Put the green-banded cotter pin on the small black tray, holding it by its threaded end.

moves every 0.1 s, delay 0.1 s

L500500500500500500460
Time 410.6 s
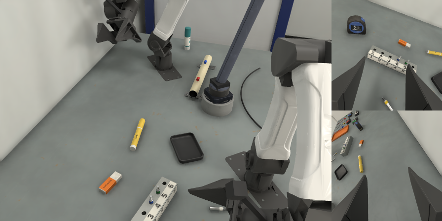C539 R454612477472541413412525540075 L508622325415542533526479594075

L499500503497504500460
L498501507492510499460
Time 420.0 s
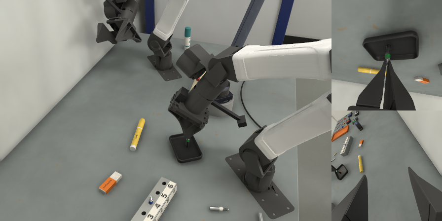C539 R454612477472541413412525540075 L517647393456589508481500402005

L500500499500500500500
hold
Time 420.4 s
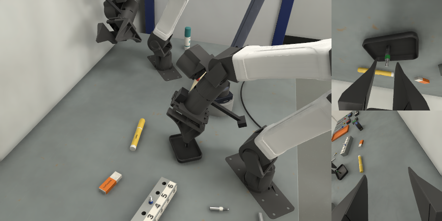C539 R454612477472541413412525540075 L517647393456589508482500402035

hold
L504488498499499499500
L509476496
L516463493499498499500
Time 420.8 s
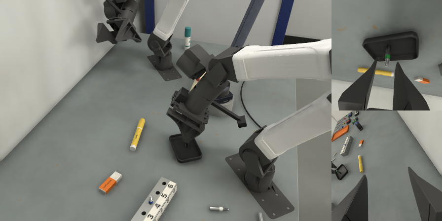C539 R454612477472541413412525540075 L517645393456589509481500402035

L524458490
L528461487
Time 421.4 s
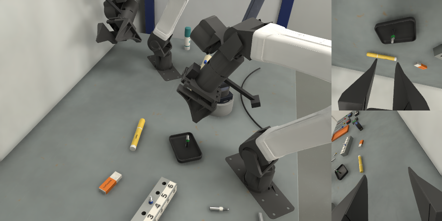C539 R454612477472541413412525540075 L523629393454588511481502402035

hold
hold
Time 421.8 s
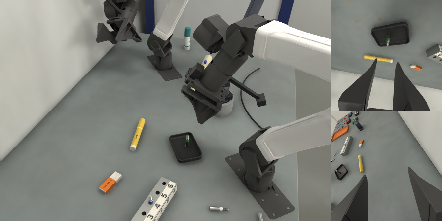C539 R454612477472541413412525540075 L525629391456590508482500402035

hold
hold
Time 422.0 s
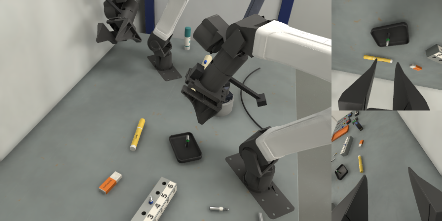C539 R454612477472541413412525540075 L525629391457590508482500402035

hold
hold
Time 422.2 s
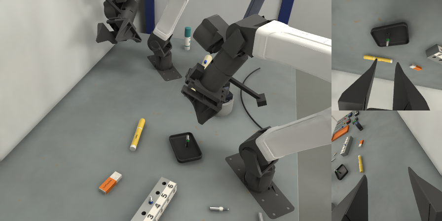C539 R454612477472541413412525540075 L525629391457590508482500402035

hold
hold
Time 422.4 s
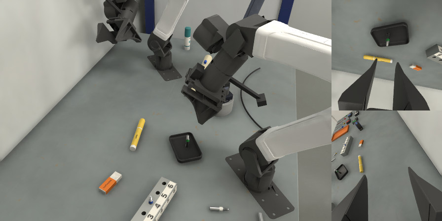C539 R454612477472541413412525540075 L525629391457590508482500402035

hold
hold
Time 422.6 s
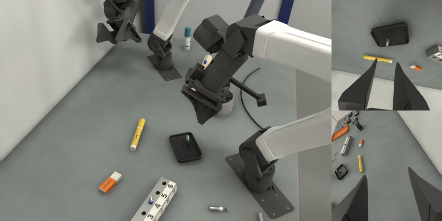C539 R454612477472541413412525540075 L525629391457590508482500402035

done
